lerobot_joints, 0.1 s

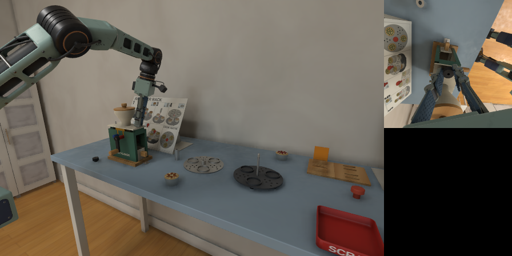R joints 45 49 56 68 -24 87 -108, 572 -93 192, -11 24 -96, -92 -39 1, 25. Torso joints 348. Base. Camera -81 -693 373, 86 45 -25, 46 -89 -2
{"j1.pos": 44.6, "j2.pos": 48.6, "j3.pos": 55.8, "j4.pos": 68.1, "j5.pos": -24.1, "j6.pos": 86.7, "j7.pos": -108.2, "grip.pos": 18, "t1.pos": 348.1, "forward.pos": 0.0, "left.pos": 0.0, "turn_left.pos": 0.0}

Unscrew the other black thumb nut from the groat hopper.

{"j1.pos": 41.0, "j2.pos": 52.2, "j3.pos": 57.6, "j4.pos": 62.8, "j5.pos": -29.7, "j6.pos": 93.6, "j7.pos": -126.9, "grip.pos": 15, "t1.pos": 348.2, "forward.pos": -0.1, "left.pos": -0.1, "turn_left.pos": 0.0}
